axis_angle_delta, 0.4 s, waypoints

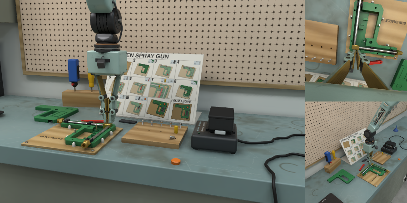R 835 11 49, 0 0 -100, 0 100 0, 4. Camera -65 -395 349, 94 25 -24, 26 -97 1

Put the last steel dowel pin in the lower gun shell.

position: -0.1 0.0 -1.0; rotation: -0.24 -0.48 0.85 0.4; gripper: 0.0
